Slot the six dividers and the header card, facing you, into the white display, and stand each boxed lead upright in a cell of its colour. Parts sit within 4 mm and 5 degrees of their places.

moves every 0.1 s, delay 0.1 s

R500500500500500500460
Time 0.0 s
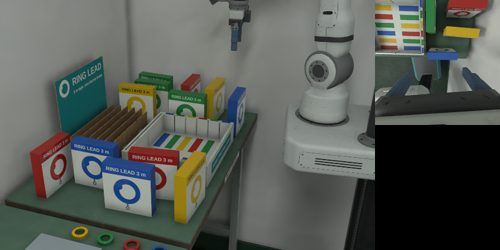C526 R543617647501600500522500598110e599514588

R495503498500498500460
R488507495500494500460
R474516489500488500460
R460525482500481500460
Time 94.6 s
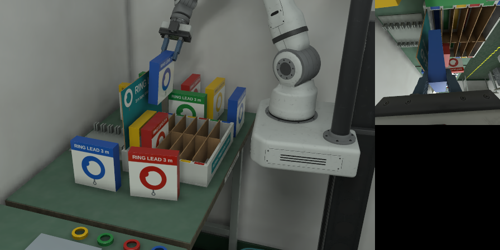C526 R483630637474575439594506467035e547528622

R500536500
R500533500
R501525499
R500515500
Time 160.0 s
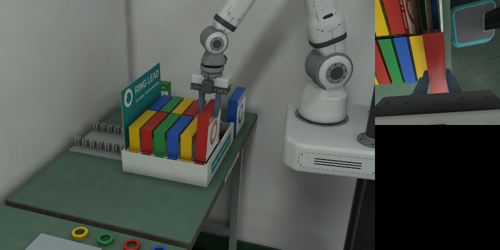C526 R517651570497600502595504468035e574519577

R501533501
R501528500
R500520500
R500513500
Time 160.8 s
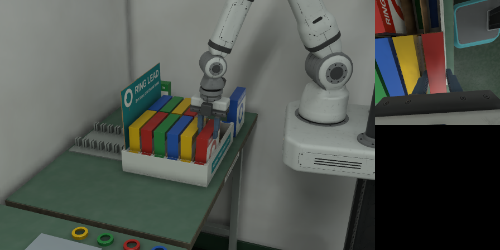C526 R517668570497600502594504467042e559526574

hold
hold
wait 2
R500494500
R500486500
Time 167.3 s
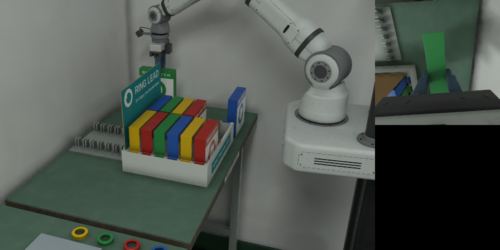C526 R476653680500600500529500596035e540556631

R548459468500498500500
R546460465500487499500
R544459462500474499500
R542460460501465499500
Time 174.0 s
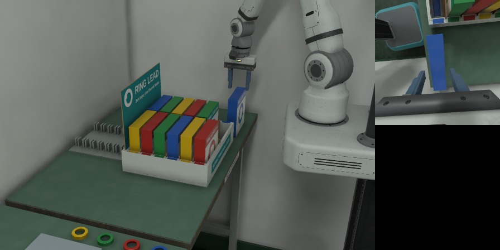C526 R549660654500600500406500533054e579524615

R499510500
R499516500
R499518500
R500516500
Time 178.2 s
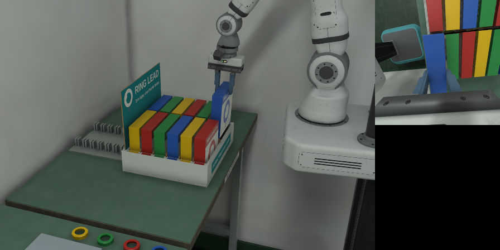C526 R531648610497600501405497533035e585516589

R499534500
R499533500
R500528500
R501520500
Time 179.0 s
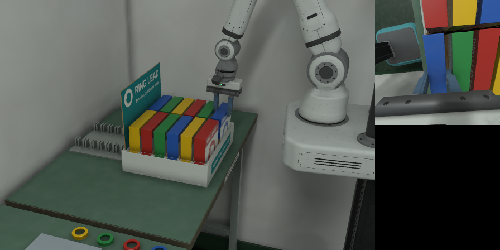C526 R531667611497600501405497533035e566523597

hold
hold
hold
R500493500
R501484500
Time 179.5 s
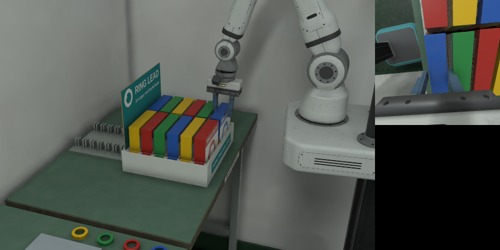C526 R531668611497600501405497533041e566523597

R501469500
R502457499500500500539
R501448499
R501449499
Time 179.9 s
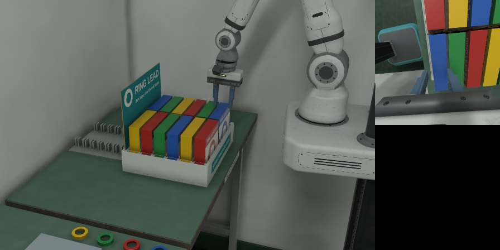C526 R531654610497600501405497533049e582517590

R500459500
R500473500
R499487501
hold
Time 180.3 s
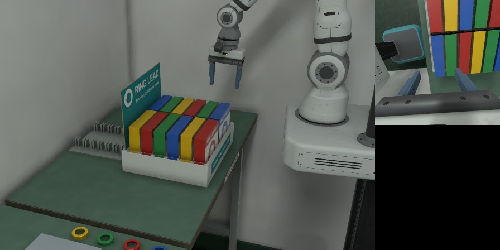C526 R531639610497600501405497533080e594515586

R500500500
hold
hold
hold
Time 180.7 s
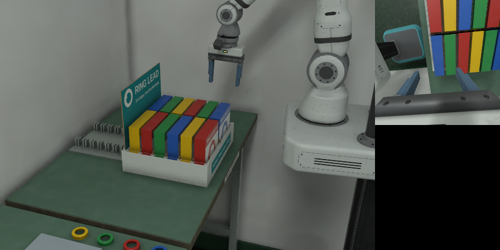C526 R531639610497600501405497533080e594515586

hold
hold
hold
hold
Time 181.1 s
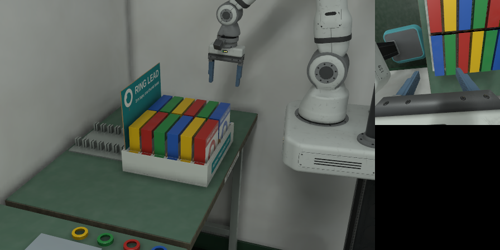C526 R531639610497600501405497533080e593515586

hold
hold
hold
hold
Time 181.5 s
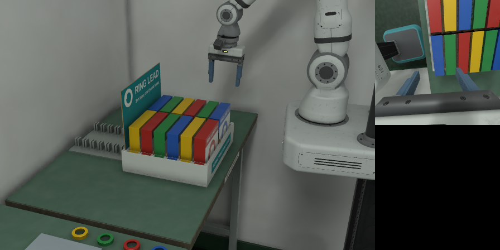C526 R531639610497600501405497533080e593515586

done
